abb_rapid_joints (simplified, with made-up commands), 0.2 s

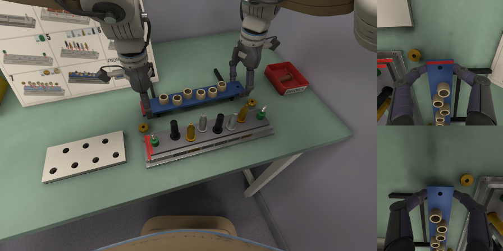R joints 111 -6 -132 45 -71 44 -55, 519 -151 895, 0 0 -100, -96 -29 0, 48, tips 0 -33 146, 0 32 147. L joints 123 2 -127 85 -56 33 10, 438 117 894, 0 0 -100, 96 29 0, 48, tips 0 33 146, 0 -32 146. Torso joints 423. Base. Head 0 55. Camera 104 0 1280, 57 0 -82, 0 -100 0
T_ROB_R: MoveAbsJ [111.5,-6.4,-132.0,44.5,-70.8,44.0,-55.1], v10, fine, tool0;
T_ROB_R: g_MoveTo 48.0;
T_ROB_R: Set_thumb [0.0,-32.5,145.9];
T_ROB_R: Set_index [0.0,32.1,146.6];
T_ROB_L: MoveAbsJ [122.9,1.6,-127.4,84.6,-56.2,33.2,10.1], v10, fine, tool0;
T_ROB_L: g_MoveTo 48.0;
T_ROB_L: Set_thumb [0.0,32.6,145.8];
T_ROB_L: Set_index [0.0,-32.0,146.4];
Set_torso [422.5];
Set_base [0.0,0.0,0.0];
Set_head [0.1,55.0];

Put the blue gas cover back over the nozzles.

T_ROB_R: MoveAbsJ [115.5,-2.9,-127.3,51.2,-73.9,41.4,-54.2], v150, fine, tool0;
T_ROB_R: g_MoveTo 33.0;
T_ROB_R: Set_thumb [0.0,-18.0,142.4];
T_ROB_R: Set_index [0.0,9.6,140.1];
T_ROB_L: MoveAbsJ [126.3,2.3,-125.1,87.2,-58.1,35.1,11.4], v150, fine, tool0;
T_ROB_L: g_MoveTo 33.0;
T_ROB_L: Set_thumb [0.0,16.1,141.8];
T_ROB_L: Set_index [0.0,-8.0,139.4];
Set_base [0.1,0.0,0.0];
